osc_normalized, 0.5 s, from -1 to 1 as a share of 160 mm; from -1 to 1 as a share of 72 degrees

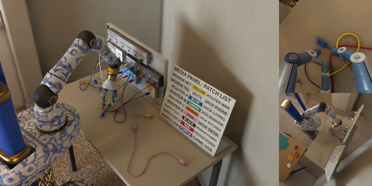R 447 10 839, -48 -10 -87, 85 18 -49, 25, tips 0 -19 147, 18 10 147, -18 10 147. Base. Camera -570 -1078 2030, 62 50 -60, 63 -78 0

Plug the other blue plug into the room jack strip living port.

[-0.168, -0.043, -0.238, 0.000, 0.001, 0.061, 0.66, 0.000, 0.000, 0.000, 0.000, 0.000, 0.000, 0.000, 0.000, 0.000, 0.000, 0.000, 0.000]
